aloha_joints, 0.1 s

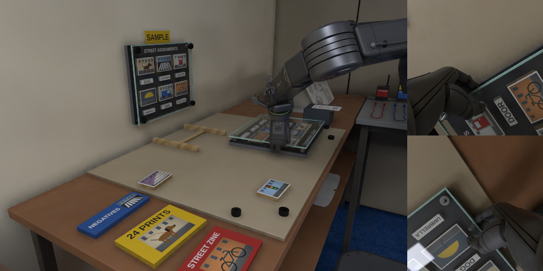R joints 93 35 -123 84 114 -54 115, 522 -125 47, -18 77 -61, 9 -61 -79, 6, tips 12 31 103, 20 52 104, 5 48 104, -9 36 47, -18 35 43. L joints 85 60 -113 115 85 -53 154, 431 178 47, 13 -78 -61, 14 -59 79, 11, tips 13 -26 104, 20 -53 105, 5 -47 103, -9 -35 50, -18 -34 46. Torso joints 722. Base. Camera 133 1096 394, 51 -79 -32, -84 -54 -2
[1.487, 1.056, -1.975, 2.000, 1.480, -0.922, 2.692, 0.14, 0.013, -0.026, 0.104, 0.020, -0.053, 0.105, 0.005, -0.047, 0.103, -0.009, -0.035, 0.050, -0.018, -0.034, 0.046, 1.625, 0.609, -2.150, 1.459, 1.990, -0.934, 2.016, 0.07, 0.012, 0.031, 0.103, 0.020, 0.052, 0.104, 0.005, 0.048, 0.104, -0.009, 0.036, 0.047, -0.018, 0.035, 0.043, 0.722, 0.000, 0.000, 0.000]

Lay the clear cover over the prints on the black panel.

[1.484, 1.063, -1.975, 1.996, 1.488, -0.921, 2.678, 0.21, 0.013, -0.026, 0.104, 0.020, -0.052, 0.105, 0.004, -0.058, 0.105, -0.009, -0.035, 0.054, -0.019, -0.033, 0.047, 1.622, 0.617, -2.150, 1.459, 1.990, -0.935, 2.006, 0.10, 0.012, 0.032, 0.103, 0.020, 0.048, 0.103, 0.006, 0.056, 0.105, -0.009, 0.036, 0.047, -0.018, 0.035, 0.043, 0.721, 0.000, 0.000, 0.000]
